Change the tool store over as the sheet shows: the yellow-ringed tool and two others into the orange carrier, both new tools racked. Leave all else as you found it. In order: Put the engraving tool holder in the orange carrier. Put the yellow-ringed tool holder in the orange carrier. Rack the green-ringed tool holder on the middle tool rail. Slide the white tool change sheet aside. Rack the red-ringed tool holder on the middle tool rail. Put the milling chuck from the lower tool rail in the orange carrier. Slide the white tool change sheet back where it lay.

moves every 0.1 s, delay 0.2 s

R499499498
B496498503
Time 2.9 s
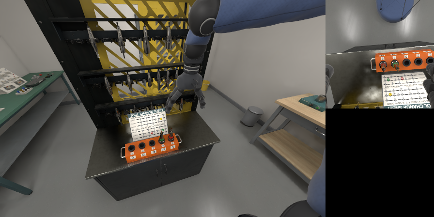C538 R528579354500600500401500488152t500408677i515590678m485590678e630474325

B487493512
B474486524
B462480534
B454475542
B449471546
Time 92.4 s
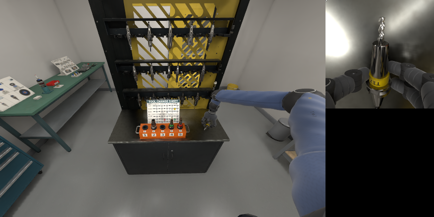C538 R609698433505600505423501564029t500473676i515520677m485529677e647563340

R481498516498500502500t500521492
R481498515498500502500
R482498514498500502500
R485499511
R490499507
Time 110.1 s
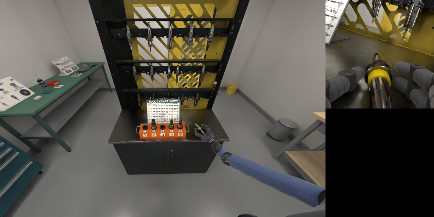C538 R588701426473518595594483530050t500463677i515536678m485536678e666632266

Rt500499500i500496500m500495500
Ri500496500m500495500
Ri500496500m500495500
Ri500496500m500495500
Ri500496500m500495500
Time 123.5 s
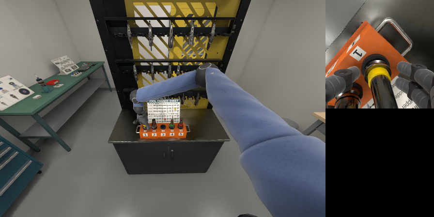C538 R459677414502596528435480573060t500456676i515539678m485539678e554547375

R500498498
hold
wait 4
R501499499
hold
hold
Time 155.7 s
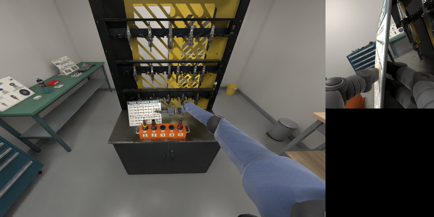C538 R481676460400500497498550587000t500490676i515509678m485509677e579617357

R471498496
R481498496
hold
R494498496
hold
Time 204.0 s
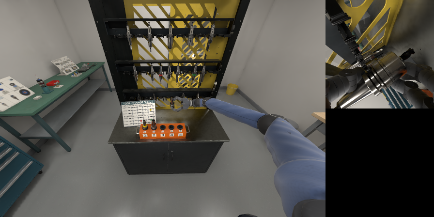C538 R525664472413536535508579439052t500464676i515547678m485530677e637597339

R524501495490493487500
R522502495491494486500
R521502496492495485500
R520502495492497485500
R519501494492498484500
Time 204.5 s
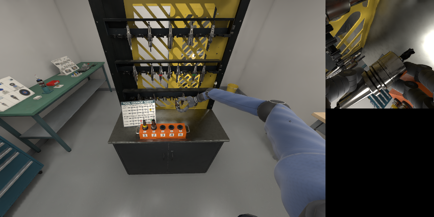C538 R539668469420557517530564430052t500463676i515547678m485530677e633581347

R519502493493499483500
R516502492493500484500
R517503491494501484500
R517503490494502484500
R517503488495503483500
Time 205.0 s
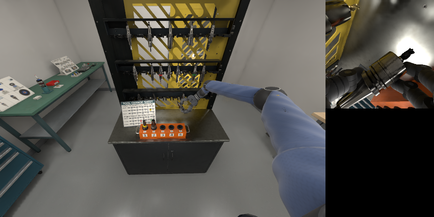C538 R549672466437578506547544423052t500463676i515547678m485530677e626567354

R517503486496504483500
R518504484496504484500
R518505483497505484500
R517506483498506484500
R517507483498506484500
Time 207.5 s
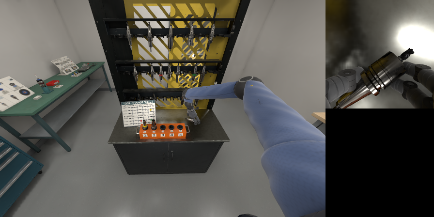C538 R581698447536593510539495408052t500462676i515546679m485529677e605560365

R499501499
R498501499
R498500499
R499496499
hold
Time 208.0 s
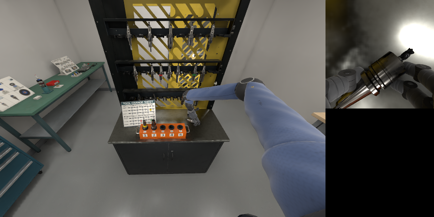C538 R581701447535593510539496408052t500463676i515546678m485529677e606562364

hold
hold
R499496498
hold
hold
hold
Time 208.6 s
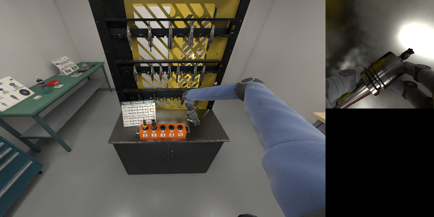C538 R581701447535593511539496408052t500462676i515546679m485529677e607562364

R499498498t500520495i500479496m500486495
R499501498t500510498i500490499m500493498
Rt500499500i500500501m500500501
Rt500498500i500502500m500502500
Rt500498500i500503500m500503500
Rt500497500i500503499m500504500
Rt500492500i500508499m500515500
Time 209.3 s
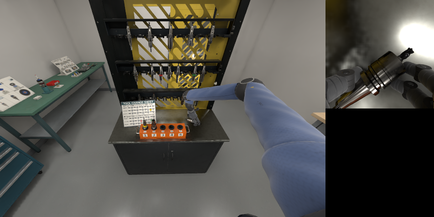C538 R581701447535593511539496408057t500459676i515548679m485529677e607562365

Rt500491500i500508499m500521501
Rt500494501i500504500m500523501
Ri500498500m500518501
Ri500495500m500513500
Ri500493500m500507500
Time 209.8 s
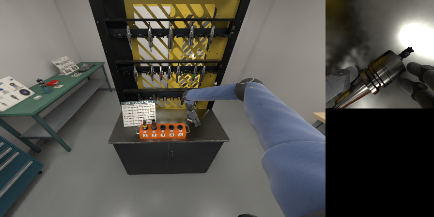C538 R581701447535593510539496408079t500451676i515556678m485549678e606562365

Ri500494500m500503500
Rm500499501
Rt500506499i500497500m500496501
Rt500512498i500493499m500490500
Rt500516498i500490499m500487500
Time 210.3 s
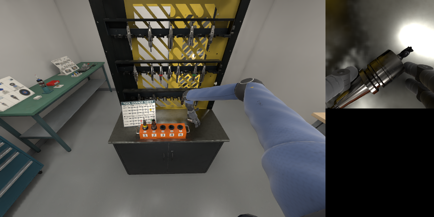C538 R581701447535593510539496408079t500451677i515549678m485556678e606562365

Rt500508499i500494499m500491500
Rt500501500i500498500m500500501
R499499499t500495500i500502500m500507500
R499498499t500494500i500503500m500509500
R499497498t500493500i500504500m500510500
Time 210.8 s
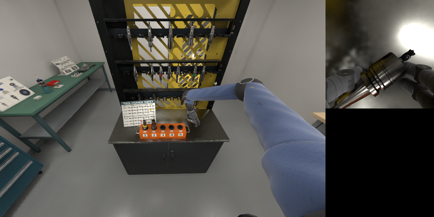C538 R581701447535593510539496408065t500460676i515547678m485548678e606562365

Rt500494500i500505500m500508500
Rt500487501i500509500m500510500
Rt500487501i500508500m500506500
Rm500502500
Rm500497500
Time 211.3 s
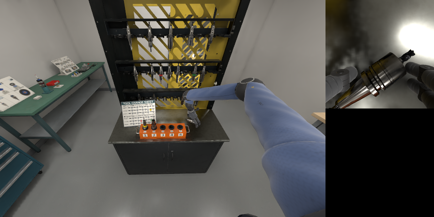C538 R581701447535593510539496408089t500447676i515555678m485562678e607562365

Rm500495500
R499498499
hold
hold
R499490499501499501500
R500478499502499503500
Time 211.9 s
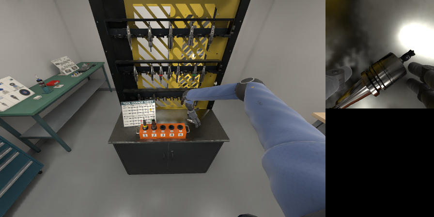C538 R581701447535593510539496408096t500440677i515558678m485559678e607562365

R504466497504498506500e531476487
R509461492506497511500e550471478
R513460490508496514500
R517464488508495515500
R516471488508501515500t500505500i500494500m500494500
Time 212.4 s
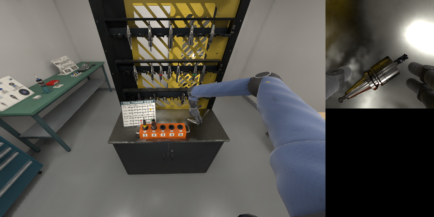C538 R583689446526595517542505409096t500440677i515558678m485559678e621552358

R509482493507522514500t500511500i500488500m500488500
R501494498505540514500i500488500m500488500e512512491
R497500501504548514500t500509500i500488500m500488500
R498499500504549514500t500504500i500495500m500495500
R500498498504549514500t500504500i500495500m500495500
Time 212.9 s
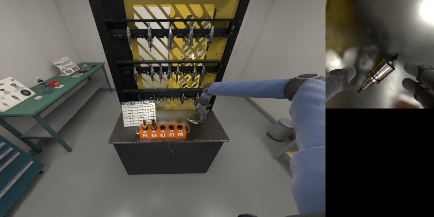C538 R587678443508596527512526404078t500449677i515549678m485549678e643550344

R501498497504549514500t500505500i500498500e503516497
R501498498504550514500t500502500i500498500
R499498499504550514500t500501500e500515499
R498499499503549514500t500503500i500497500m500497500
R498498499504549514500t500502500i500499500m500499500e500514499
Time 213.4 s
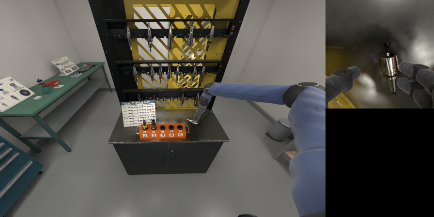C538 R588678443508596527427524436064t500455677i515542678m485542678e646558341

R499499498504549514500
R499498498504549514500i500501500m500501500
R499498499504548514500e500511499
R499498499503548513500
R499498499503547513500
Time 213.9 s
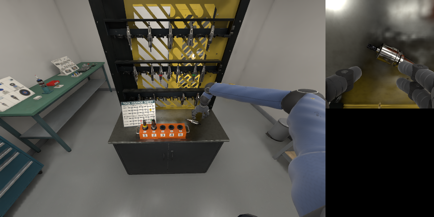C538 R587678443507596527402501522061t500457677i515541678m485541678e648564339

R499498499504547513500
R500499499503542514500
R502499499501526516500e511509488
R504500498500511517500
R505499498501505518500
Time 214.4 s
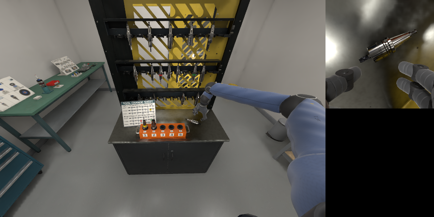C538 R587677443506596527455479587062t500457677i515541678m485541678e648570338

R504501498501504519500
R504500499501504519500
R504500499501504519500
R504500499501504519500
R503500499501504519500
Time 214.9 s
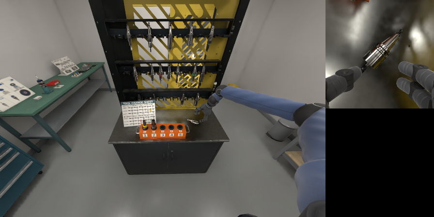C538 R589679443480594527478468592062t500457677i515541678m485541678e658574327

R504500498501505519500e513509481
R504501498501505519500
R505501497501505519500
R505501497501505519500
R506501496501506519500
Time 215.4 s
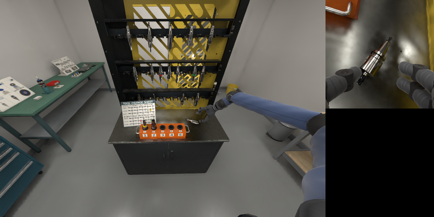C538 R590680443453583531498464593062t500457677i515541678m485541678e666579316

R506502495501506518500
R507505493501506518500
R507507492501507518500
R503509493501507518500
R499508495500507518500
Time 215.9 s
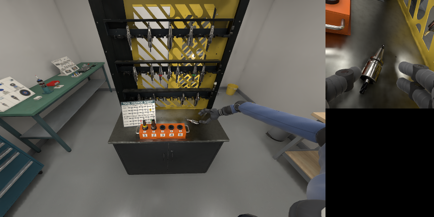C538 R593681442433564537520467592062t500457677i515541678m485541678e671586306

R496508498500507518500
R496508499500507518500
R494508499500507518500e492531493
R494508500500507518500
R492508501499507518500
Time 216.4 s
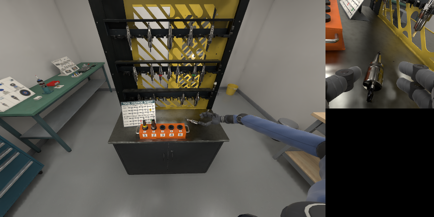C538 R593686441421541546541479589062t500457677i515541678m485541678e671598298

R492508500499506516500
R496504500500504510500
hold
hold
R498498499
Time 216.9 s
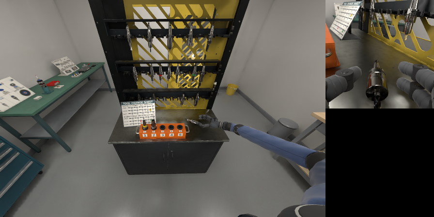C538 R590690442418520554554494584062t500457677i515541678m485541678e667612294

hold
hold
R498498500
hold
hold
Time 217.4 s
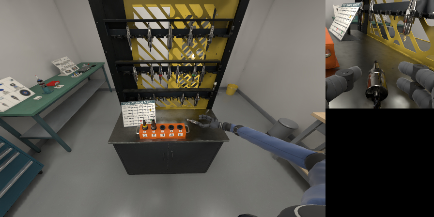C538 R590690442418520554554494584062t500457677i515541678m485541678e667613293

hold
R492505502
R486512506
R482516508
R483514508
R485512506
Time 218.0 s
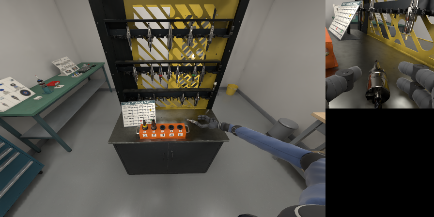C538 R587693444418519554554494584062t500457677i515541678m485541678e664615296

R488509504
R492506502
R494503501
hold
R498499500
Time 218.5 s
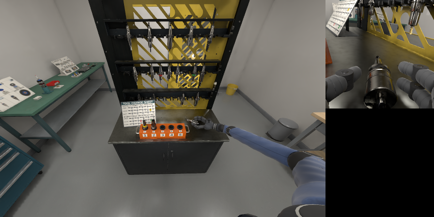C538 R581699447418519554554494584062t500457677i515541678m485541678e658621300

hold
hold
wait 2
R500498498
R501498498
hold
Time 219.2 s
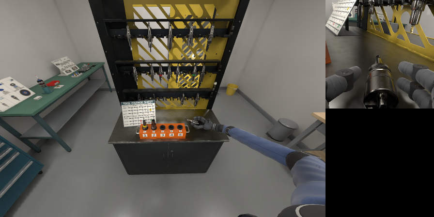C538 R580700447418520554554494584062t500457677i515541678m485541678e658621300

hold
hold
R498500499501500501500t500502500i500499500m500499500
R497502499502499502500t500505499i500496499m500496499
R496503499503499503500t500502500i500498500m500498500
R497501500502499503500t500507498i500495499m500495499
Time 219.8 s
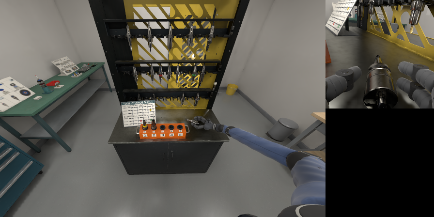C538 R580700447418519554554494584062t500457677i515541678m485541678e657622300

R498500499501500502500t500499500i500499500m500499500
Rt500499500
hold
Rt500504501i500497501m500497501
Ri500496500m500496500
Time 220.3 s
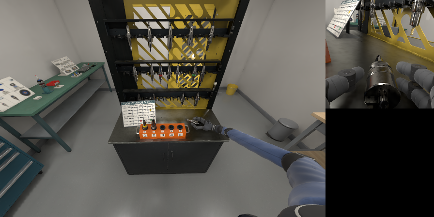C538 R579701447417514554554494584054t500461676i515538677m485538677e655625300

Ri500496500m500496500
Rt500505500i500495500m500495500
R499498499t500506499i500495500m500495500
hold
Rt500505500i500495500m500500501
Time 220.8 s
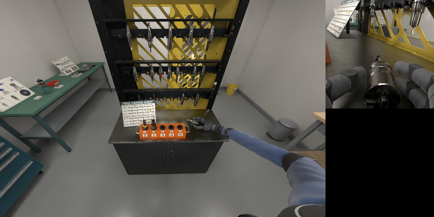C538 R579701447417514554554494584046t500465677i515534678m485534678e655625301

Rt500499500i500496500m500501500
Rt500499500i500496500
Rt500501500i500501500m500499499
Rt500510497i500495498m500492498
Rt500516495i500490497m500488497
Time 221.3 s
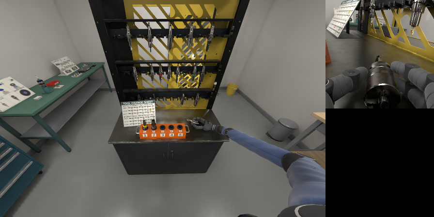C538 R579701447417514554554494584039t500468677i515528678m485533678e655625301

Rt500512497i500492498m500490498
Rt500512497i500491498m500489498
Rt500513496i500491498m500487497
Rt500515495i500489497m500485496
Rt500518494i500487496m500483495
Rt500520492i500486495m500482494
Rt500521492i500485495m500481494
hold
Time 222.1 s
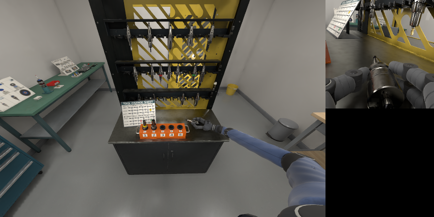C538 R579701448417514554554494584031t500474676i515524677m485530678e655625301

hold
R500496499
R500492499
R500488499
R499485498i500488496m500480493e504493503
R499483498t500519493i500488497m500478493
R499480499
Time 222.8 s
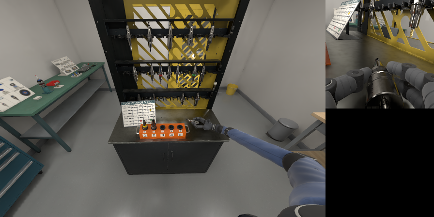C538 R579700447417514554554494584025t500477675i515520676m485529678e656624300

R500482499
R499485499
R499490499
hold
hold
